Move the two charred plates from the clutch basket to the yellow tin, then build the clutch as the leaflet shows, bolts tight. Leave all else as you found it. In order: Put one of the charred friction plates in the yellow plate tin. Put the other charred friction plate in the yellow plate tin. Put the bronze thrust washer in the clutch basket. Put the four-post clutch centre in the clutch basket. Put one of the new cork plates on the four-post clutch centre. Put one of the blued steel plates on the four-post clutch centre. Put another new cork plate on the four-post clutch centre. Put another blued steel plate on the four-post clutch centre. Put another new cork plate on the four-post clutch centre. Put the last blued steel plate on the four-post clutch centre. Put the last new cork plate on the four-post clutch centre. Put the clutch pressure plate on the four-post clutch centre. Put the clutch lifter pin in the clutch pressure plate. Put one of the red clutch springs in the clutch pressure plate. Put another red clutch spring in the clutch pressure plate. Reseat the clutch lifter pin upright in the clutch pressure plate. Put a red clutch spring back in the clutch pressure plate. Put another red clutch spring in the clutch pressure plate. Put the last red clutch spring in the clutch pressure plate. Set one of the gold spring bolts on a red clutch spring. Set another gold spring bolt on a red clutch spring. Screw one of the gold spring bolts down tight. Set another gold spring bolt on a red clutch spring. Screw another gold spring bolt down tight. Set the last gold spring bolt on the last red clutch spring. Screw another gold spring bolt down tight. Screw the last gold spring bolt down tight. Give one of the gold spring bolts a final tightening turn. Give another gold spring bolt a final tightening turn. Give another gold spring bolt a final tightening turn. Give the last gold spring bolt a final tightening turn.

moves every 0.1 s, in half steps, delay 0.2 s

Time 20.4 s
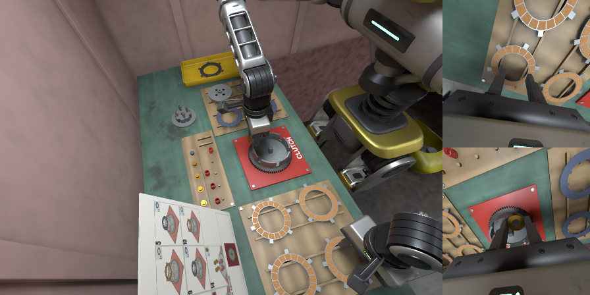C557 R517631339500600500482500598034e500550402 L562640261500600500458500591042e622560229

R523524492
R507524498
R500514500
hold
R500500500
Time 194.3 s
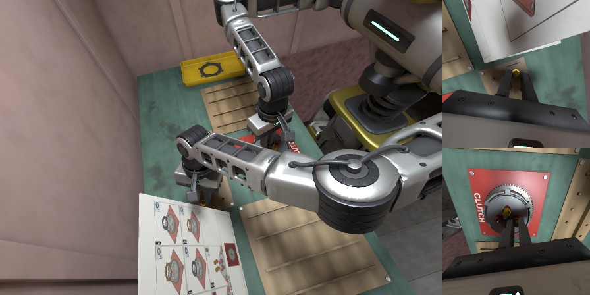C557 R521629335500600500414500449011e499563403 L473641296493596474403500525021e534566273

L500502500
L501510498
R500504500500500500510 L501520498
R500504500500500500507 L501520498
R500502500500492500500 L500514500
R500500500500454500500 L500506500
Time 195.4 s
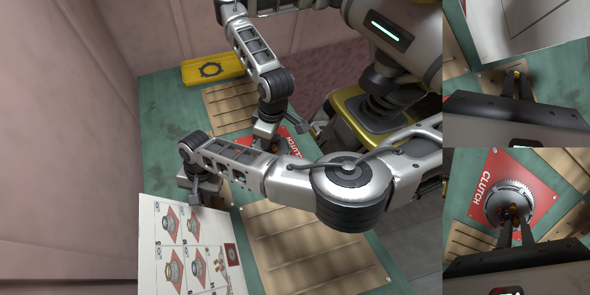C557 R521629335500600500471500404018e499562402 L473645295493596474403500525011e534568274

R500500500501390498500 L500480500
R500500500501390498500e499486498 L502462501
R500500500500390500500 L506456500499492502500
R500500500500390500500 L513458497501482504500
R500498500498390499500 L519466497505474505500
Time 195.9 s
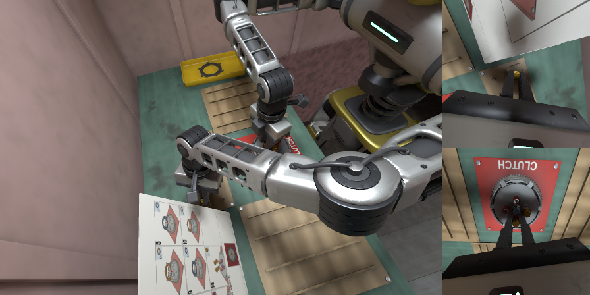C557 R521629335500600501568500426018e499560402 L473638295493596474403499523011e535565271

R500500500498390499500 L524476496507468506500
R498500499500390500500 L526484495506464508500
R498500499500388500500e499492498 L526488495506462508500
R500500500500388500500 L526492495506462508500
R502500501500390500500 L526494495506464508500
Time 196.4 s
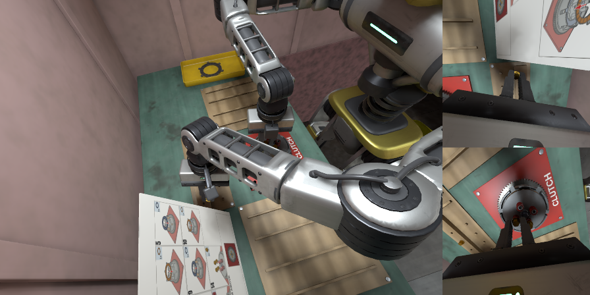C557 R521629335500600500598500521018e499559402 L480631294494597476401492492011e538560264

R500502500500390500500 L526494495507464506500
R500500500500390500500 L524492494507462506500
R499500502501390498500 L526496497505462505500
R499498502501390498500 L526496497505464505500
R498498499500390500500e501492498 L526496495505464505500
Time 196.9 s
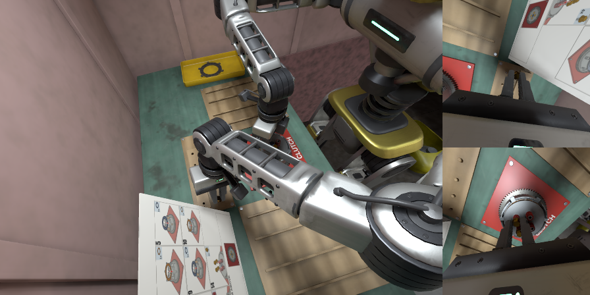C557 R521629335500600500521500598018e499558401 L488630293495598480412486455011e542559258

R500500500500390500500 L526496495507462506500
R502500501500390500500 L526498495507462506500
R500500500498392499500 L526498495505462505500
R498500499500408500500 L526498495505462505500
R500500500500428500482e501494498 L526498497505462505500
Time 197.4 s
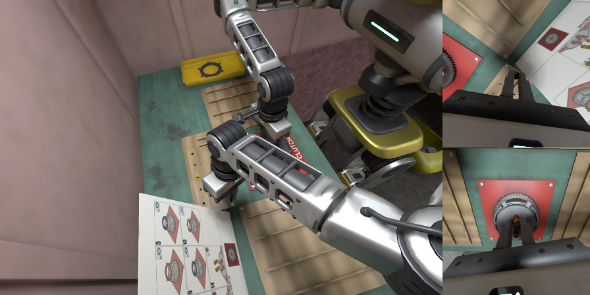C557 R521629335500600500435500576018e499557402 L494629291496599483432485429011e547560252

R500500500500458500500 L526500497505464504500
R500500500500494500500 L526500495505464504500
R500500500500544500500 L526498495505462504500
R500500500500586500500 L526498495505462504500
R500500500500604500500 L526500495505462504500
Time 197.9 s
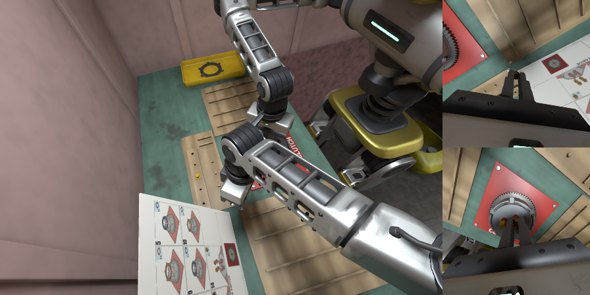C557 R521629335500600500421500561011e499556401 L501628290497599487462487409011e552560246

R500500500500606500500 L526500497503462503500
R500500500500606500500e500500500 L526500497503462503500
R500500500500606500500 L526500495505462504500
R500500500500608500500 L526500495505462504500
R500500500500608500500 L526502495504462501500e521496483
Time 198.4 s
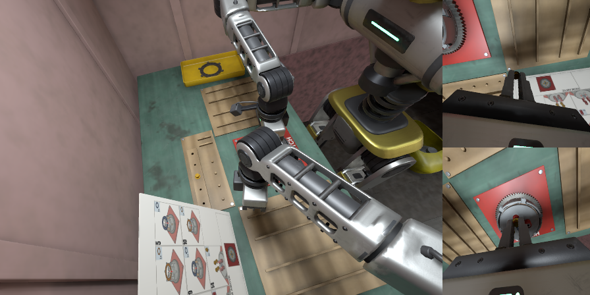C557 R521629335500600500507500600011e499557402 L508628289497599490497490401011e558561242

R500500500500606500500 L526502495504464501500
R500500500500606500500 L526500495504462501500
R500500500500608500500e501502498 L528500497504462501500
R500500500500608500500 L526502497504462501500
R500500500500606500500 L526502495504462501500
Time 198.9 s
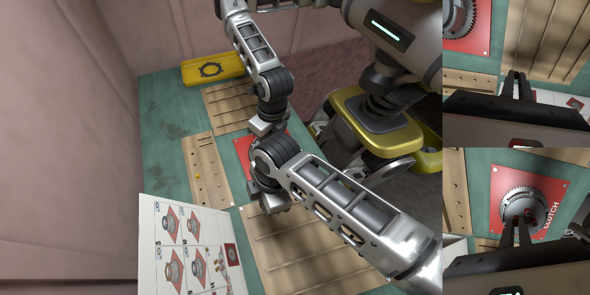C557 R521629335500600500588500547011e499558402 L516629288499600493533494406011e563561238

R500500500500606500500 L526502495504462501500
R500500500500608500500e499498498 L526502495504462501500
R500500500500608500500 L526502495504464499500
R500500500500606500500 L526500495504464499500
R500500500500606500500 L526500497504462499500
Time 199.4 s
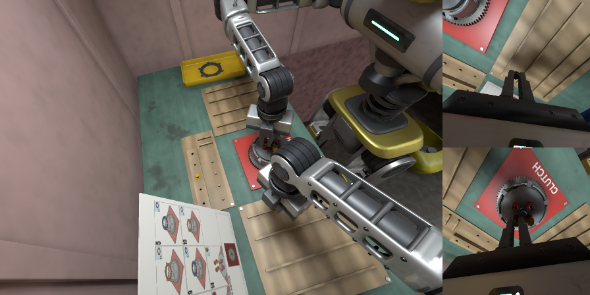C557 R521629335500600500587500450011e499559402 L523629287499600497564498423011e570563234

R500500500500608500500 L524502496504464499500
R498500499500608500500 L520502495502470499500
R498500499500606500500 L515502498502478501500
R498500499500608500500 L511502499502486501500
R500500500502608501500
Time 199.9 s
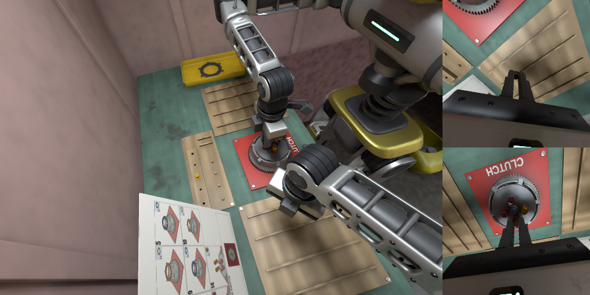C557 R521629335500600500505500400011e499561403 L529629286500600500584500445011e576564232

R500500500502606501500e500504500
R500500500500606500500
R500500500500600500500
R500500500500564500500
hold
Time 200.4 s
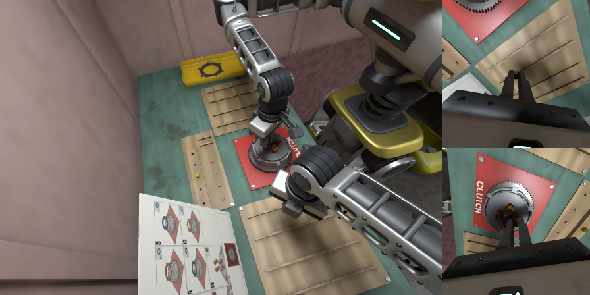C557 R521629335500600500419500441011e499563403 L530630285500600500585500448011e576563231

hold
hold
R500500500500500500510
R500500500500500500507
hold
hold
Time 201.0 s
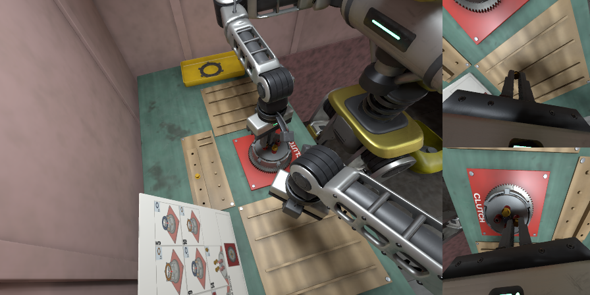C557 R521629335500600500414500450021e499564403 L530630285500600500585500447011e576563231

R500500500500474500500e499488498
R500500500500430500500 Le498498501
R500500500500400500500
R500500500500392500500
R500502500500390500500
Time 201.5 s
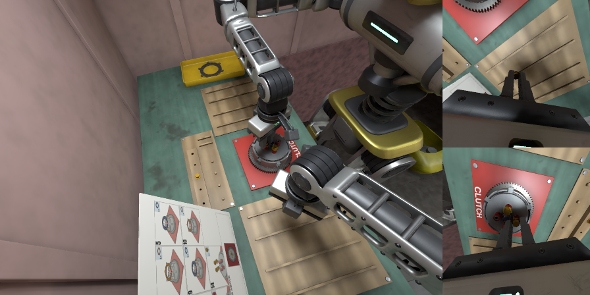C557 R521629335500600500436500423018e499561402 L530629285500600500585500447011e576563231

R500500500501390498500
R500500500501390498500
R500500500498390499500
R500500500498390499500
R500498500500390500500
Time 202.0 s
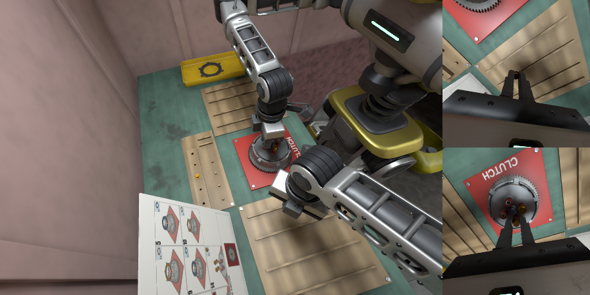C557 R521629335500600500533500406018e499561402 L530630285500600500585500447011e576563231

R500498500500390500500
R500500500500390500500
R500500500500390500500e499490498
R500500500498390499500
R500500500498390499500
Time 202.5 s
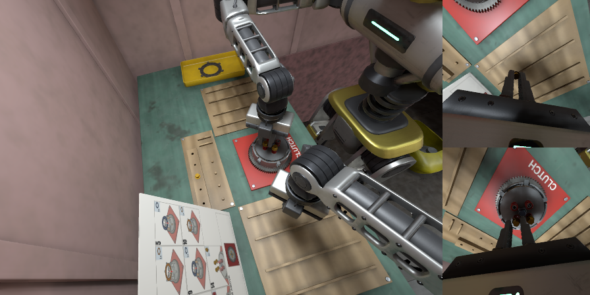C557 R521629335500600500598500480018e499559402 L530630285500600500585500447011e576563231

R500500500500390500500
R500500500500390500500
R500500500500390500500
R500500500500390500500
R500500500500388500500e501492498
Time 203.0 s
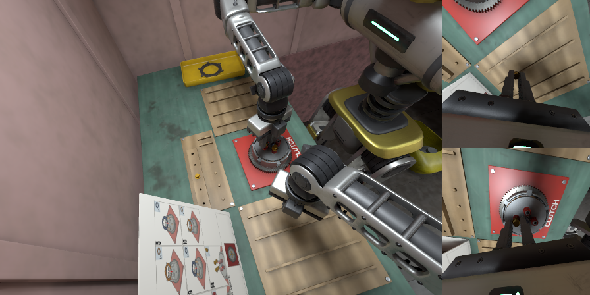C557 R521629335500600500567500574018e499558402 L530630285500600500585500447011e576563231

R500500500500388500500
R500500500500390500500
R500500500500390500500
R500500500500390500500
R500500500500400500500e501492498
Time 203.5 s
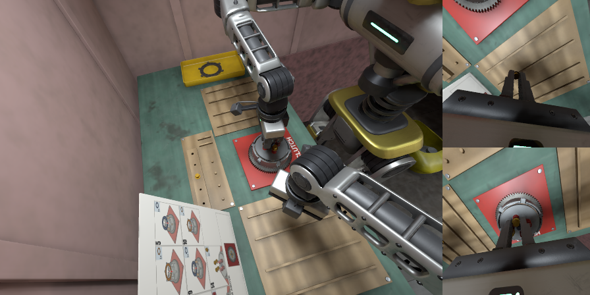C557 R521629335500600500460500592018e499557402 L530629285500600500585500447011e576563231

R500500500500416500500
R500500500500444500500
R500500500500474500500
hold
hold
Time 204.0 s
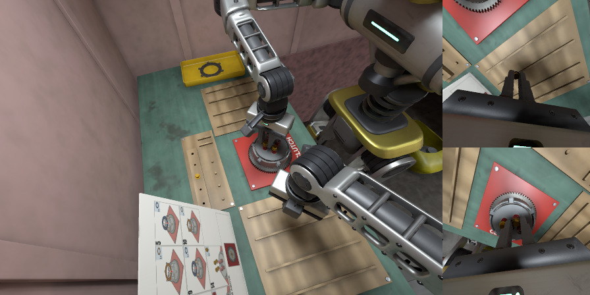C557 R521629335500600500413500550018e499556401 L530630285500600500585500447011e576563231

R500500500500502500482
hold
hold
hold
R500500500502524501500
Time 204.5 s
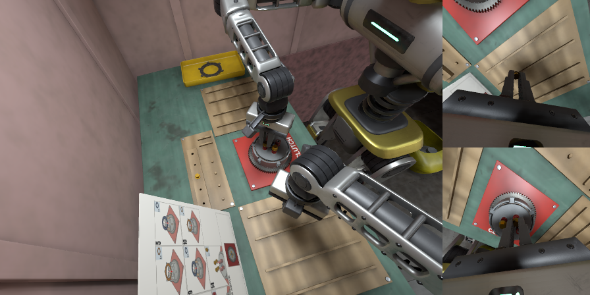C557 R521629335500600500413500549011e499556401 L530630285500600500585500447011e576563231

R500500500502566501500
R500500500500596500500
R500500500500606500500
R500500500500606500500
R500500500500606500500e500498500
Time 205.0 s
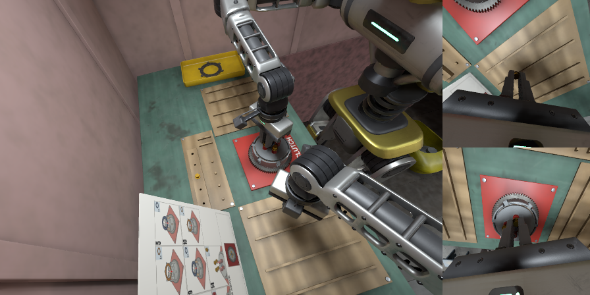C557 R521629335500600500459500591011e499557401 L530630285500600500585500447011e576563231

R500500500500608500500
R500500500500608500500 L500500500
R500500500500606500500
R500500500500606500500
R500500500500608500500
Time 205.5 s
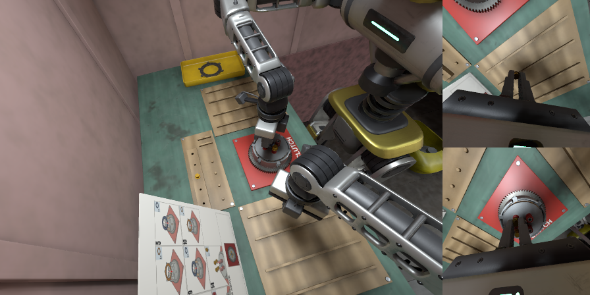C557 R521629335500600500555500584011e499558402 L530629285500600500585500447011e576563231

R500500500500608500500
R500500500500606500500e501500498
R500500500500606500500
R500500500500608500500
R500500500500608500500
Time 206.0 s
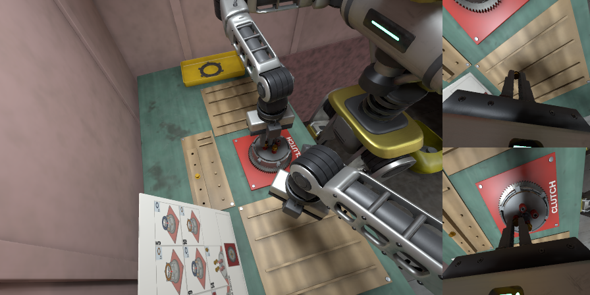C557 R521629335500600500599500489011e499559402 L530629285500600500585500447011e576563231

R500500500500608500500
R500500500500606500500e501502498
R500500500500606500500
R500500500500608500500
R500500500500608500500
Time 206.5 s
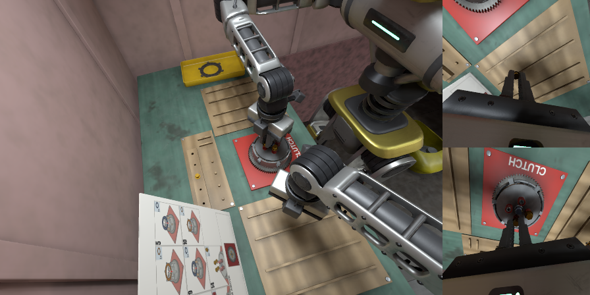C557 R521629335500600500543500410011e499560402 L530629285500600500585500447011e576563231

R500500500500606500500
R500500500500606500500e501502498
R500500500500608500500
R500500500500608500500
R500500500500608500500
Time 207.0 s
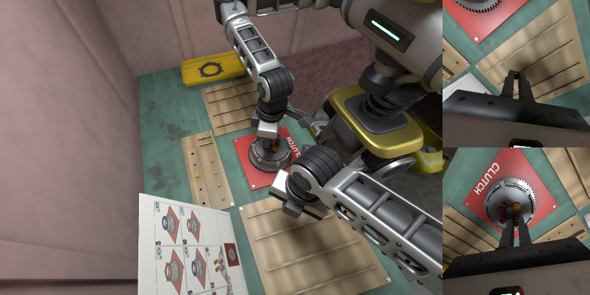C557 R521629335500600500456500410011e499562403 L530629285500600500585500447011e576563231

R500500500500582500500
R500500500500540500500
hold
hold
R500500500500500500510
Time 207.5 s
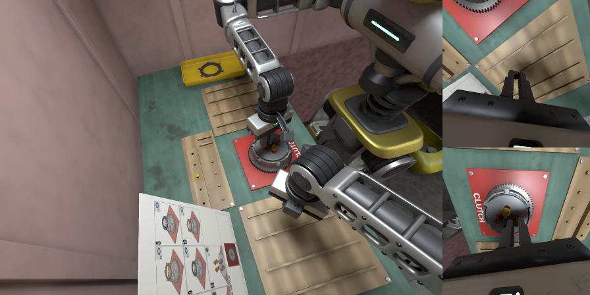C557 R521629335500600500414500450011e499564403 L530629285500600500585500447011e576563231

R500500500500500500507
hold
hold
R500500500500492500500
R500500500500454500500
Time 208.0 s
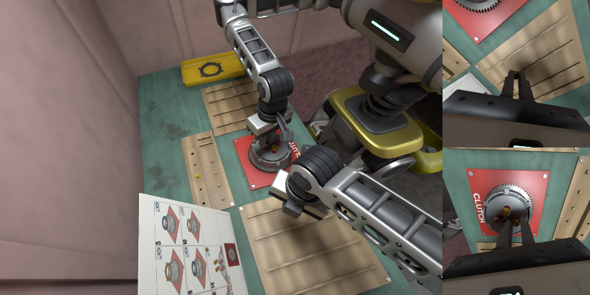C557 R521629335500600500414500450018e499564403 L530629285500600500585500447011e576563231

R500500500501412498500
R500500500501394498500e500484494
R500500500500390500500
R500500500500388500500
R500500500500390500500
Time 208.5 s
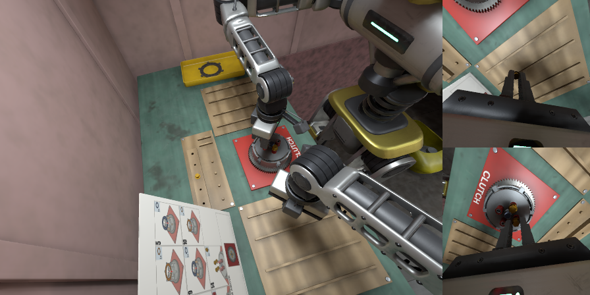C557 R521629335500600500471500404018e499561402 L530630285500600500585500447011e576564231

R500500500498390499500
R500500500498390499500
R500500500500390500500
R500500500500390500500e499486496
R500500500500390500500
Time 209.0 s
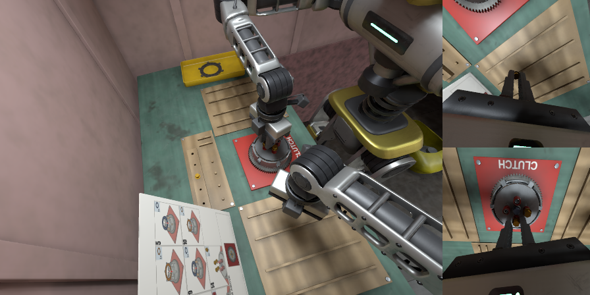C557 R521629335500600500575500434018e499561402 L530629285500600500585500447011e576564231

R500500500500390500500
R500500500500390500500
R500500500498390499500
R500500500500390500500
R500500500500390500500
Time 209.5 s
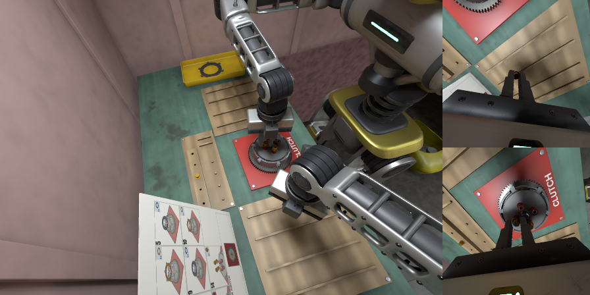C557 R521629335500600500598500521018e499559402 L530630285500600500585500447011e576563231

R500500500501388498500
R500500500501390498500
R500500500500390500500e499492498
R500500500500390500500
R500500500500390500500
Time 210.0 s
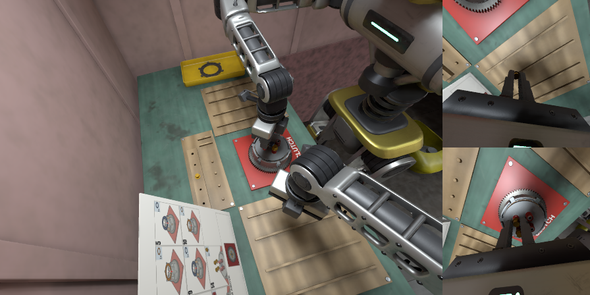C557 R521629335500600500531500595018e499558402 L530629285500600500585500447011e576563231

R500502500500390500500
R500500500498390499500
R500498500501392498500
R500498500500406500500
R500500500500428500500
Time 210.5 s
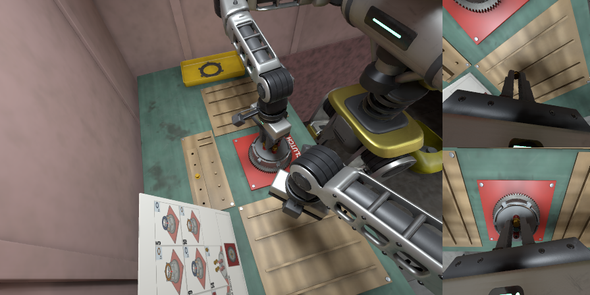C557 R520629335500600500428500570018e499557401 L530629286500600500585500447011e576562232

R500500500500460500500
R500500500500486500500
hold
R500500500500500500482
hold
